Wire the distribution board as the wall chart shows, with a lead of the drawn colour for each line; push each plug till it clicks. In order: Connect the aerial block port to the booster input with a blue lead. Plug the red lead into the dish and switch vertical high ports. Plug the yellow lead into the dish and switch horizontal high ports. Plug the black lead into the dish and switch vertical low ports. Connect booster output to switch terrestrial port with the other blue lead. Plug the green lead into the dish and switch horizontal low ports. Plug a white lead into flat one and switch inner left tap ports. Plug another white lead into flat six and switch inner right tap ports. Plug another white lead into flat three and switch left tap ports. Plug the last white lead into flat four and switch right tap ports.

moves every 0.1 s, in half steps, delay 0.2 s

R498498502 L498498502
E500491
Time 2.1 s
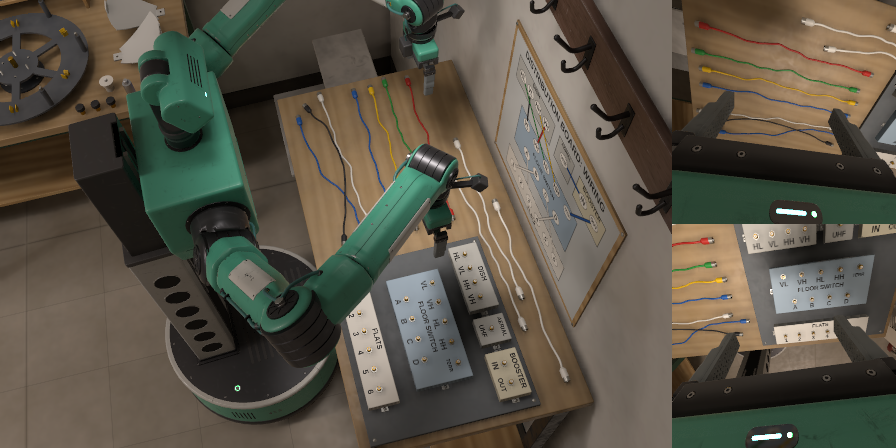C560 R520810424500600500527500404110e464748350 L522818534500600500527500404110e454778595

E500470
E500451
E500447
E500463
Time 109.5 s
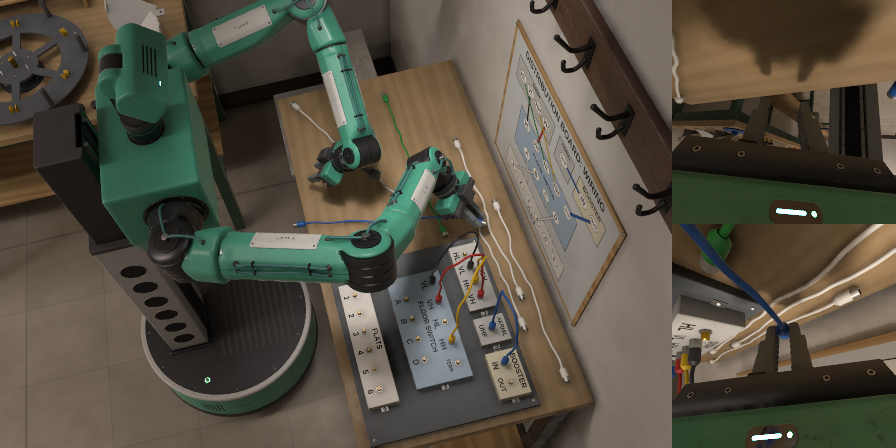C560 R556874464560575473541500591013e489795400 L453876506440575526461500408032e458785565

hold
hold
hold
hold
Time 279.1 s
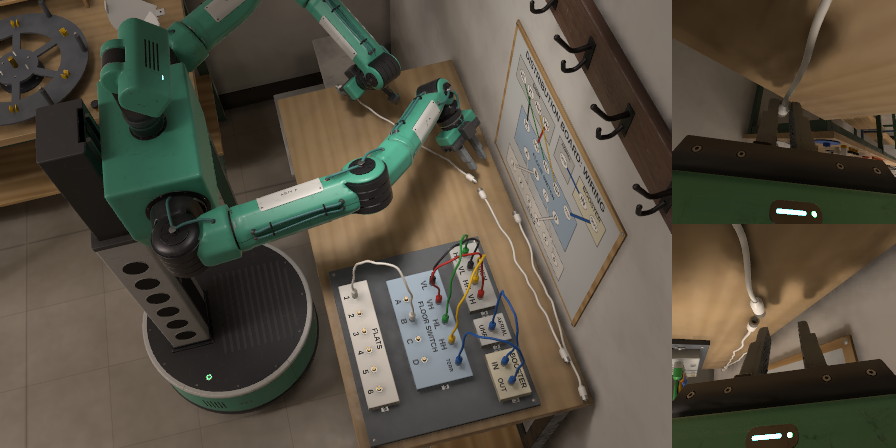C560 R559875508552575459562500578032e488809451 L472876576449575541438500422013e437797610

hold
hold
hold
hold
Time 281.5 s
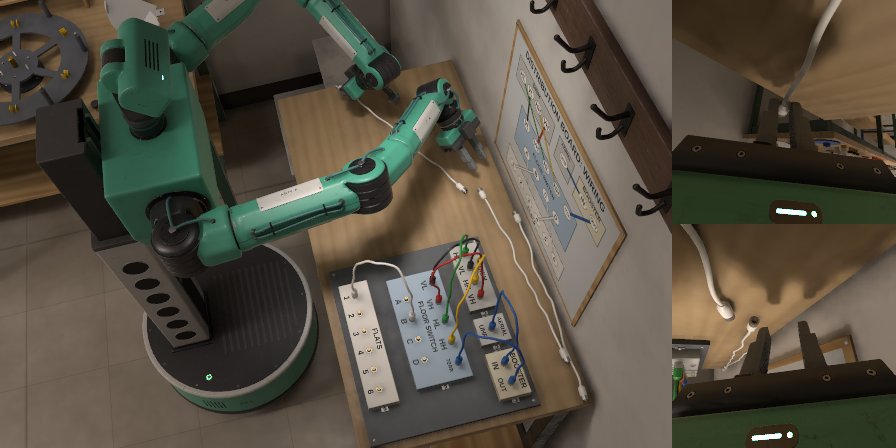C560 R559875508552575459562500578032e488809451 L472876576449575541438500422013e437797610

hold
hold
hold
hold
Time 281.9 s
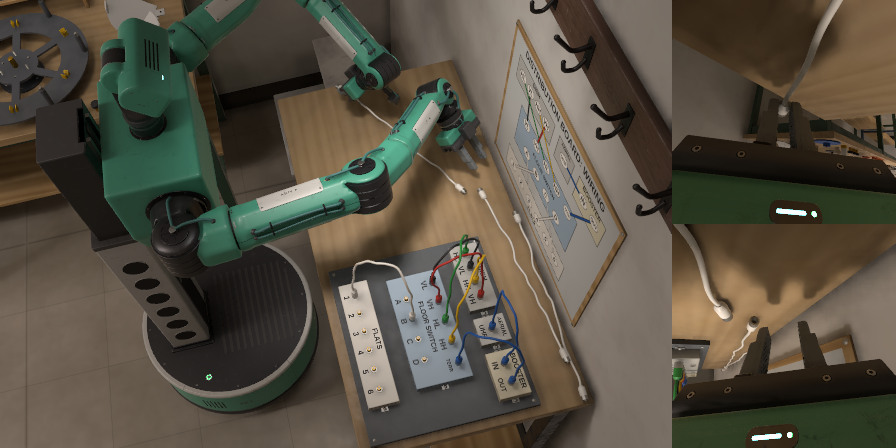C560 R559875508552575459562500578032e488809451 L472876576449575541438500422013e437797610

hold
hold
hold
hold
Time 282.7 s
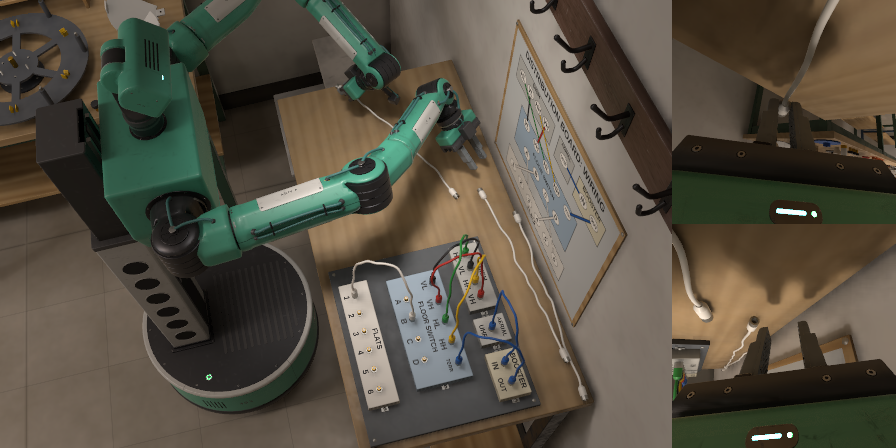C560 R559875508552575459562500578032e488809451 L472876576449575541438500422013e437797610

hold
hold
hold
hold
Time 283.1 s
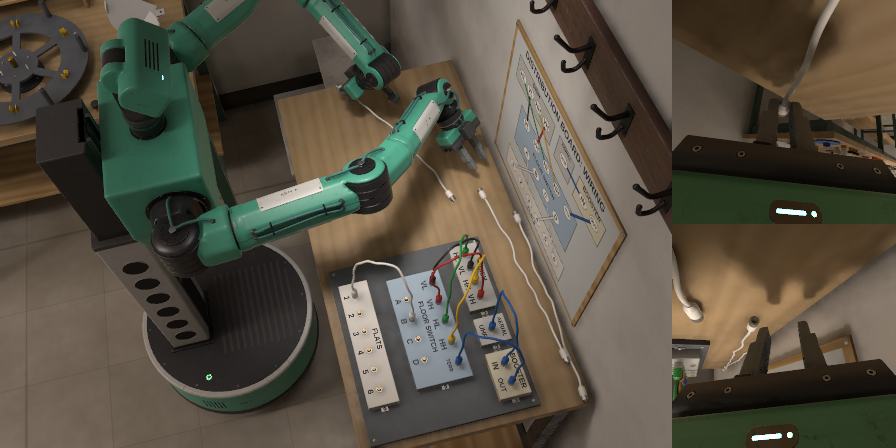C560 R559875508552575459562500578032e488809451 L472876576449575541438500422013e437797610

hold
hold
hold
hold
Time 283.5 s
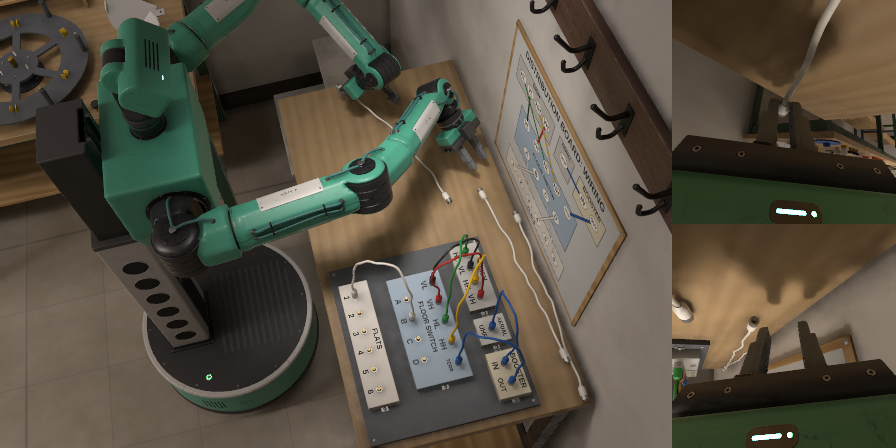C560 R559875508552575459562500578032e488809451 L472876576449575541438500422013e437797610

hold
hold
hold
hold
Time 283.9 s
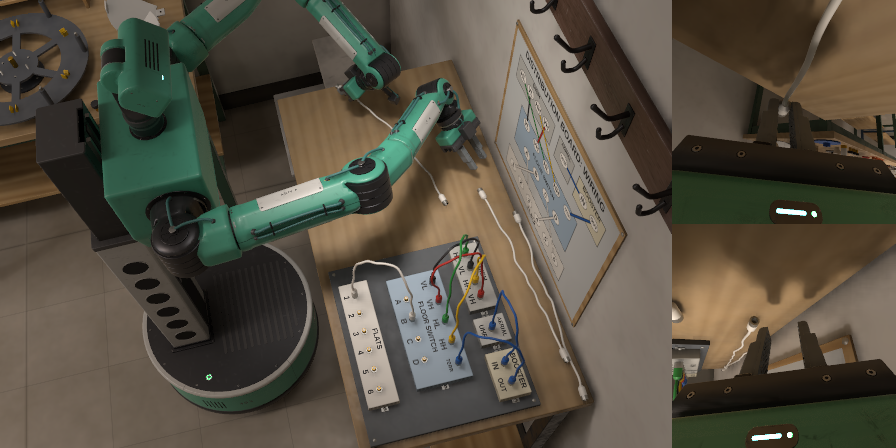C560 R559875508552575459562500578032e488809451 L472876576449575541438500422013e437797610

hold
hold
hold
hold
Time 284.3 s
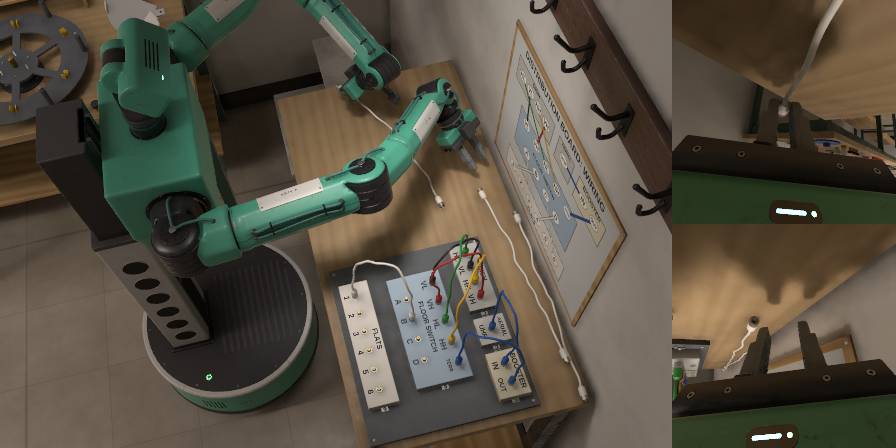C560 R559875508552575459562500578032e488809451 L472876576449575541438500422013e437797610

hold
hold
hold
hold
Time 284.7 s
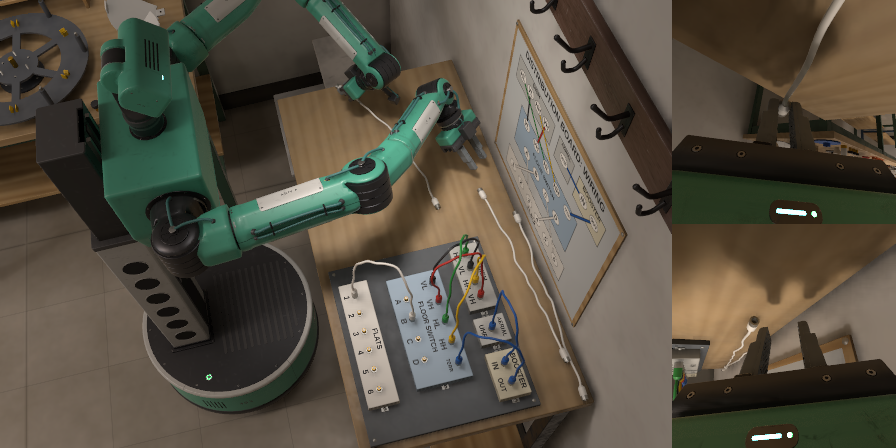C560 R559875508552575459562500578032e488809451 L472876576449575541438500422013e437797610

hold
hold
hold
hold
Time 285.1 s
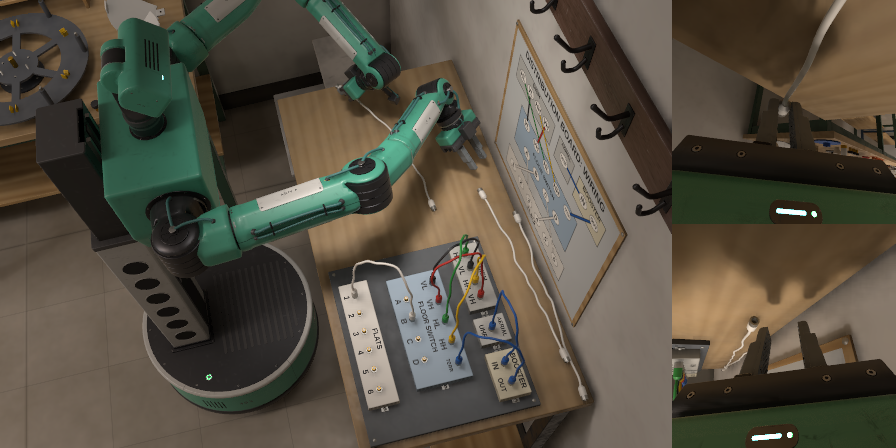C560 R559875508552575459562500578032e488809451 L472876576449575541438500422013e437797610

hold
hold
hold
hold
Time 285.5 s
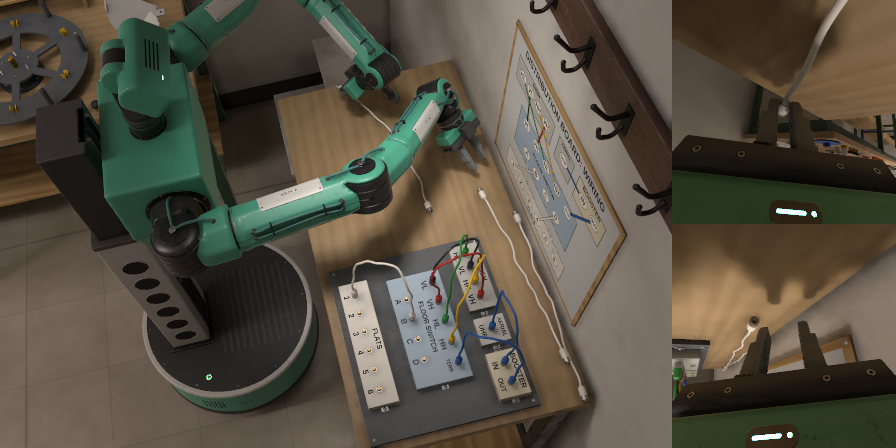C560 R559875508552575459562500578032e488809451 L472876576449575541438500422013e437797610

hold
hold
hold
hold
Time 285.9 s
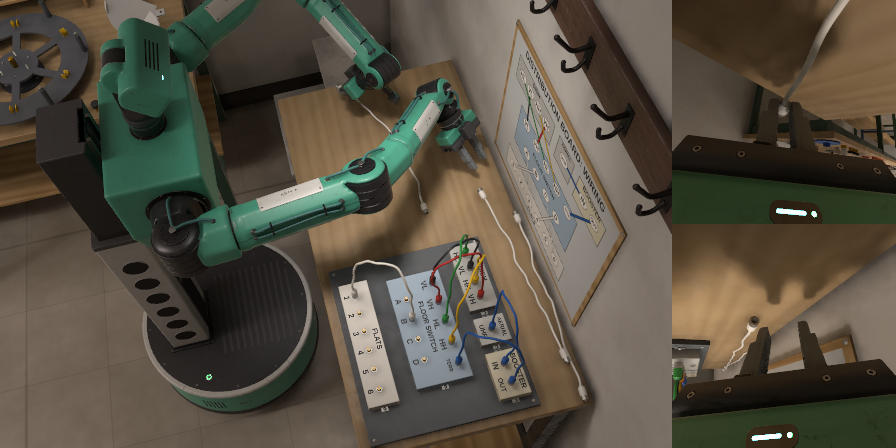C560 R559875508552575459562500578032e488809451 L472876576449575541438500422013e437797610

hold
hold
hold
hold
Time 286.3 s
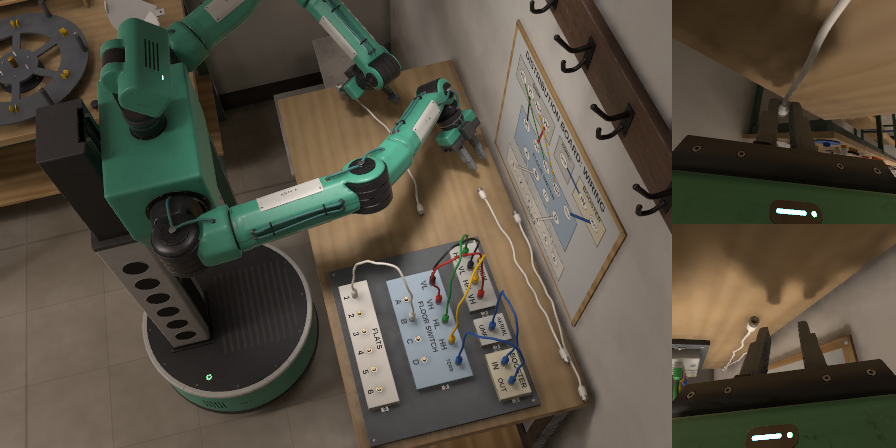C560 R559875508552575459562500578032e488809451 L472876576449575541438500422013e437797610

hold
hold
hold
hold
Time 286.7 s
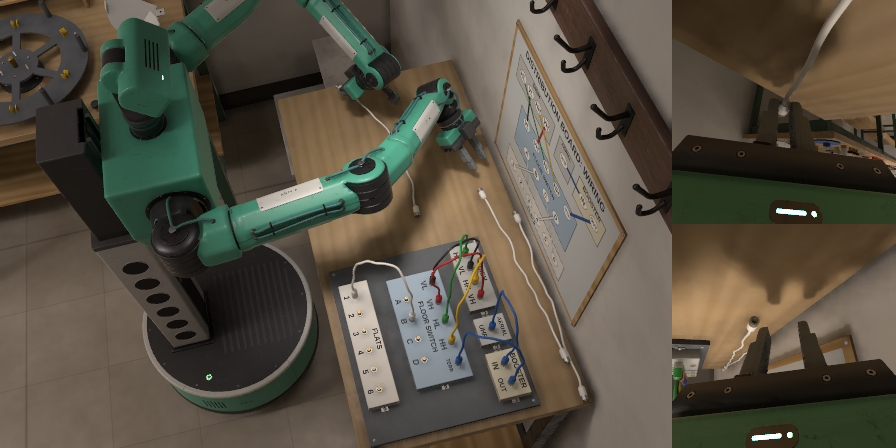C560 R559875508552575459562500578032e488809451 L472876576449575541438500422013e437797610

hold
hold
hold
hold
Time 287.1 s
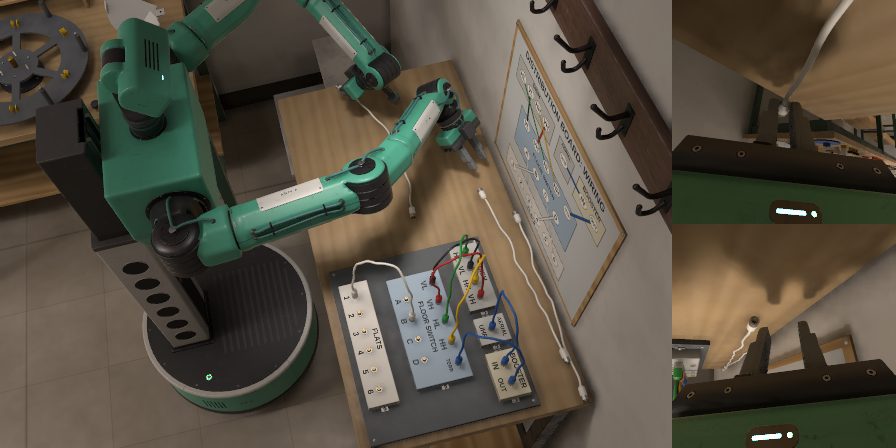C560 R559875508552575459562500578032e488809451 L472876576449575541438500422013e437797610

hold
hold
hold
hold
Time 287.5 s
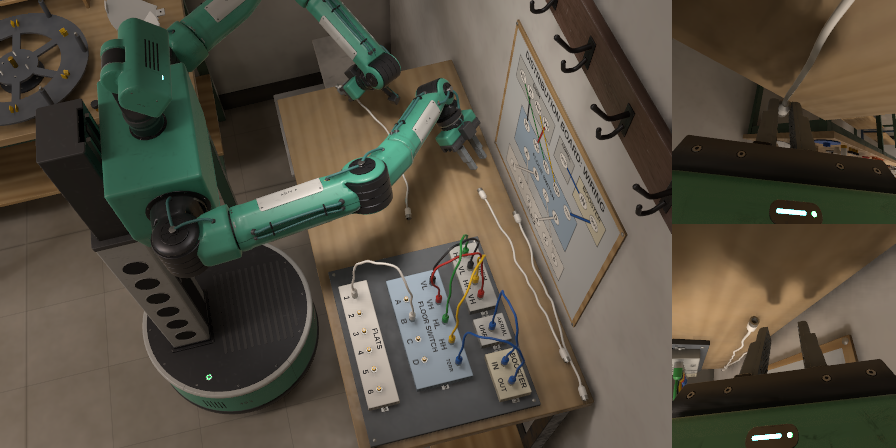C560 R559875508552575459562500578032e488809451 L472876576449575541438500422013e437797610

hold
hold
hold
hold
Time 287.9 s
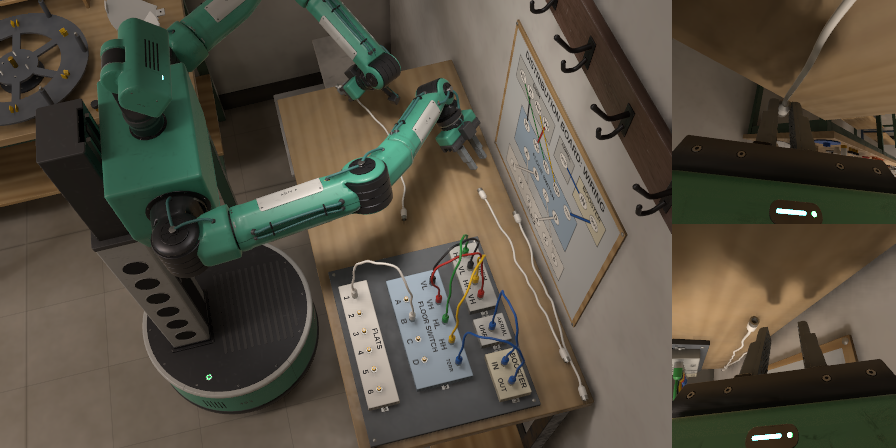C560 R559875508552575459562500578032e488809451 L472876576449575541438500422013e437797610

hold
hold
hold
hold
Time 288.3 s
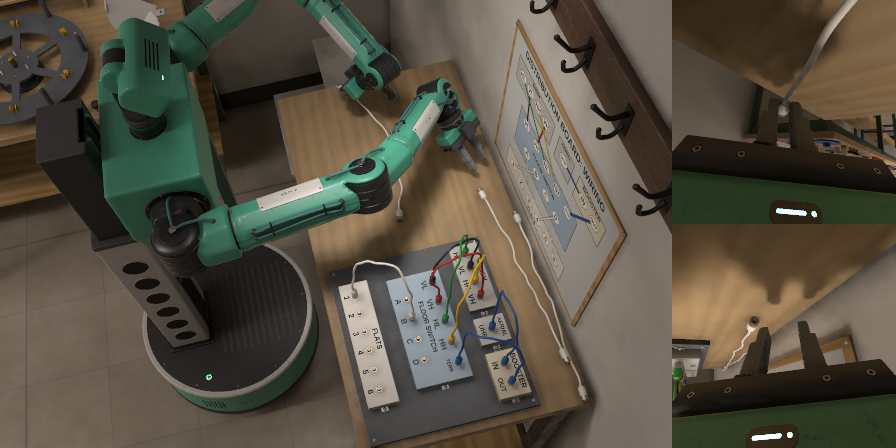C560 R559875508552575459562500578032e488809451 L472876576449575541438500422013e437797610

R472496483502514500538
R445492467500528500500e504490488
R430490458500534500500e505486481
R426490457500536500500e506490479
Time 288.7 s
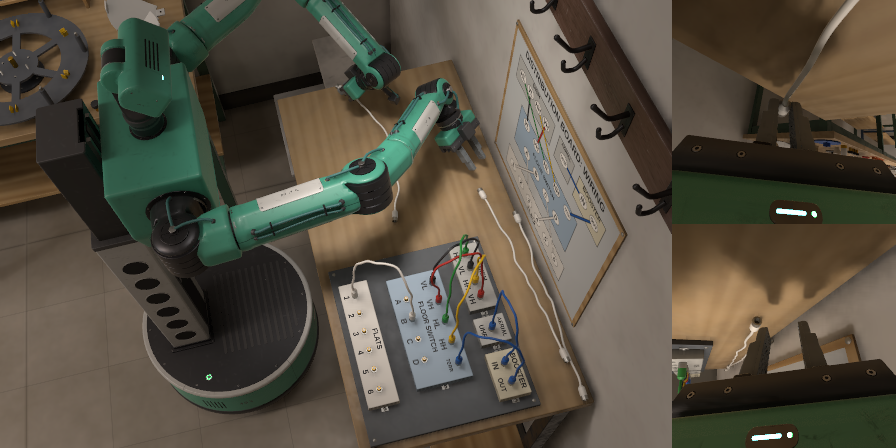C560 R557875507550576457565500576042e488808450 L472877576449575541438500422013e437797610

R424492457500536500500
R424494457500538502500
R424494457500538502500e503486480
R424494459500538500500e500464490
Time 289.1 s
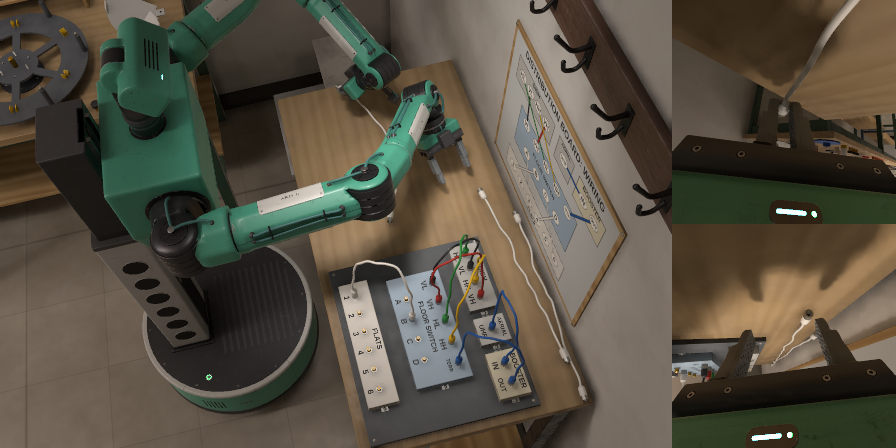C560 R539873497535576445585499553070e490805442 L472876576449575541438500422013e437797610

R421494461498538500500e497460493
R422498459500538502500e498464488
R424502459500538502500e501482480
R424504459500540502500e501484480
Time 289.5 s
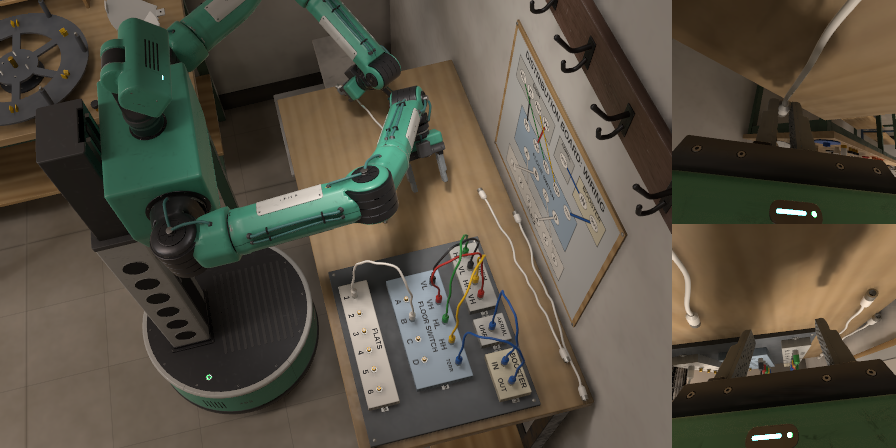C560 R525873490521576438595499531070e490798439 L472876576449575541438500422013e437797610

R421506461500538502500e499480480
R423504461500538500500e501486470
R427504464500536500500e504498466
R436502467500532500500
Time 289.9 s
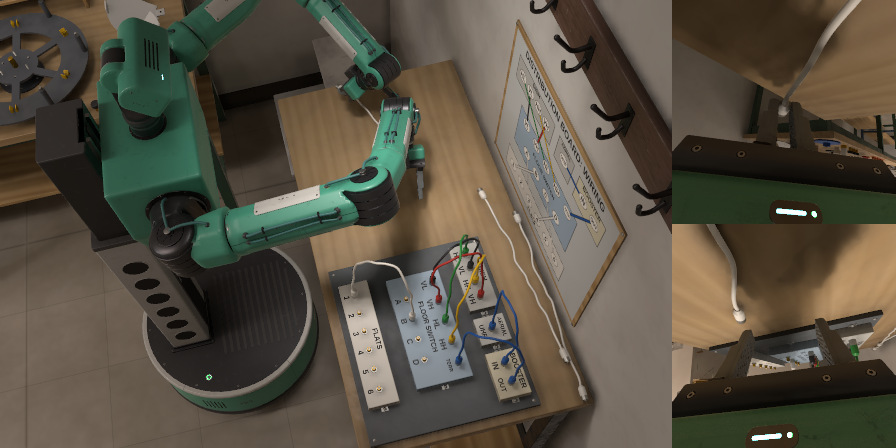C560 R508874481502576435600500503070e490792434 L472876576449575541438500422013e437797610

R460500481500520502500
hold
hold
hold
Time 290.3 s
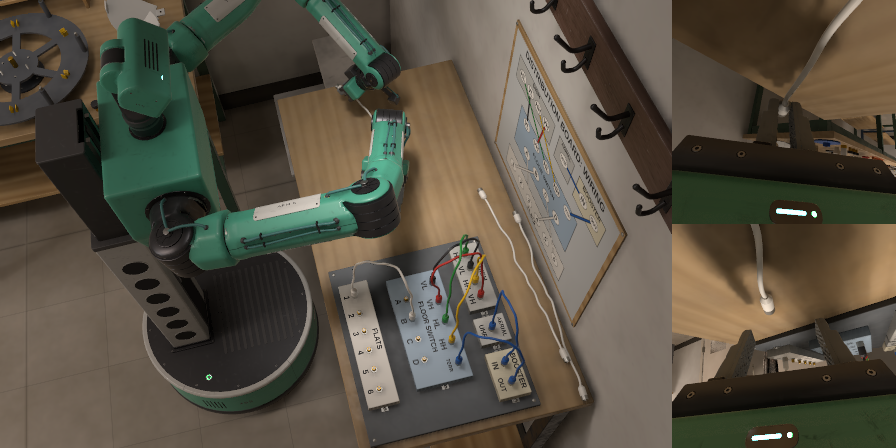C560 R496875475488576436598500481070e491792427 L472876576449575541438500422013e437797610

hold
hold
hold
hold
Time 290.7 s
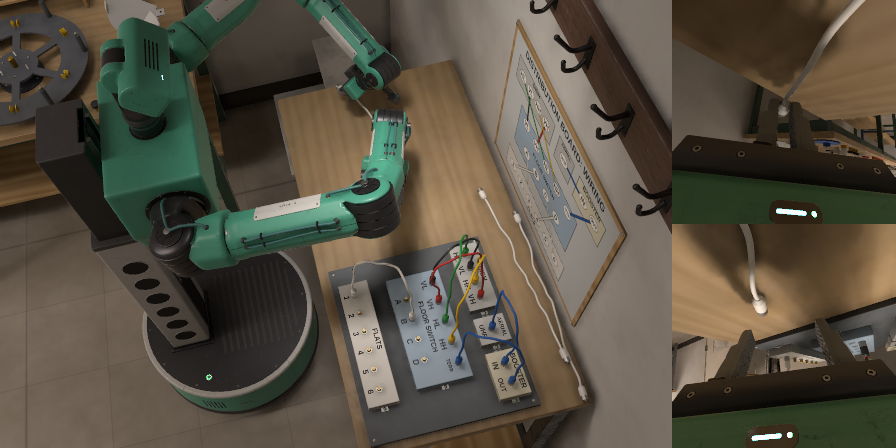C560 R496875475487576436598500480070e491792427 L472876576449575541438500422013e437797610

hold
hold
hold
hold
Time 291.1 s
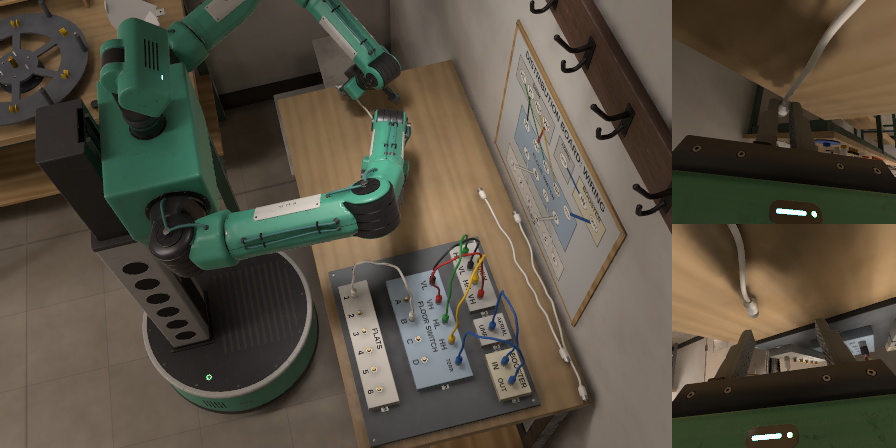C560 R496875475487576436598500480070e491792427 L472876576449575541438500422013e437797610

hold
R472506497500512498500
R447514499500526498500
R437518502500530500500
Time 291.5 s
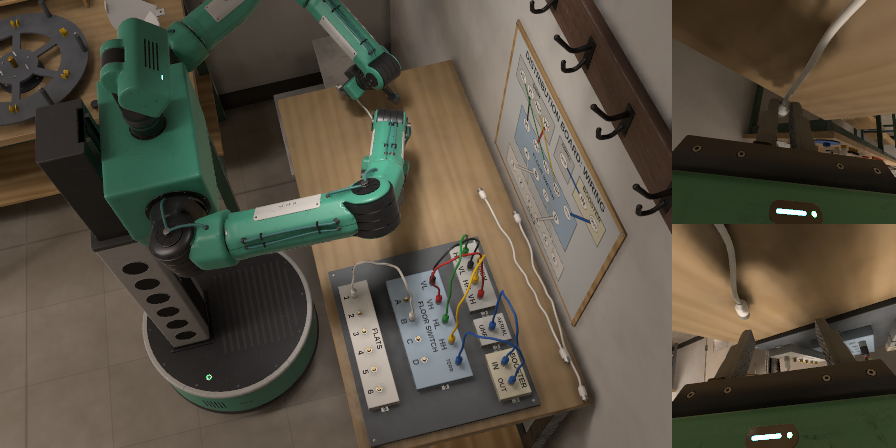C560 R496875475487576436598500480070e491792427 L472876576449575541438500422013e437797610

R437520502500530500500
R451522500500524500500e502516498
R469524501500514500500
R486526500500506500500
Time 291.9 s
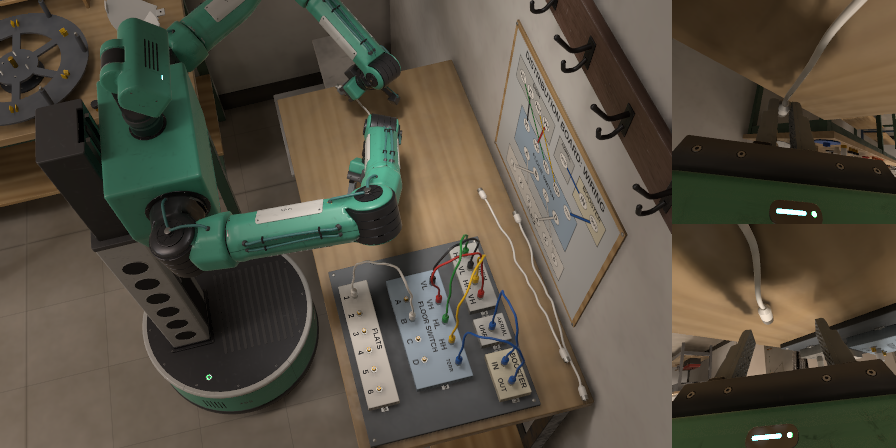C560 R483879475474576440592499460070e492796425 L472876576449575541438500422013e437797610

R496524499
R498512500
R498502498
hold
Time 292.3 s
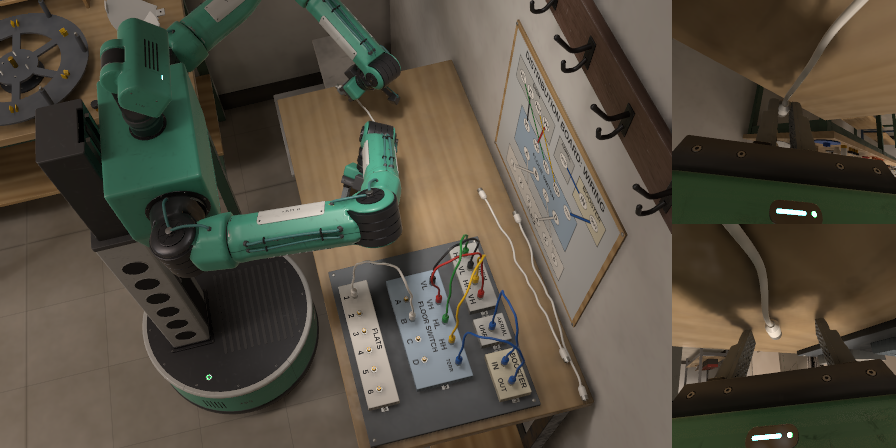C560 R479885476470575442589500454070e492799426 L472876576449575541438500422013e437797610

hold
hold
hold
hold
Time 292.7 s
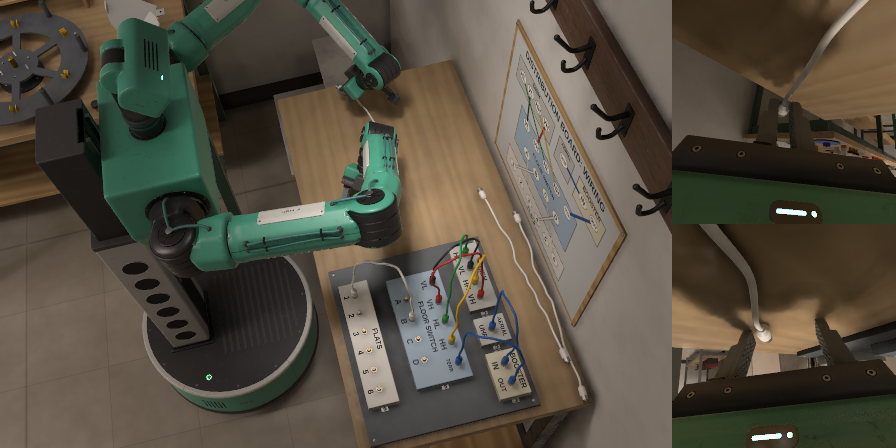C560 R479885476470575442589500454070e492799426 L472876576449575541438500422013e437797610

hold
hold
R491500503500500500460
R487500508500500500460
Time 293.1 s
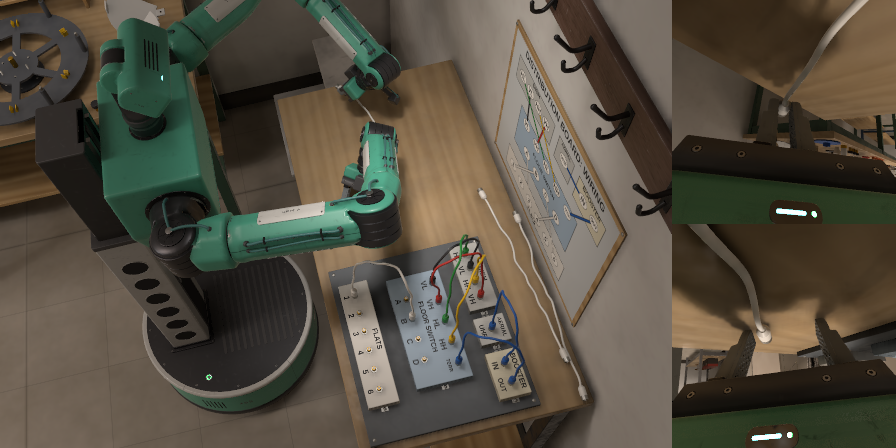C560 R479885476470575442589500454070e492799426 L472876576449575541438500422013e437797610

R484500512500500498460
R487502508500500498475
R493502503
hold
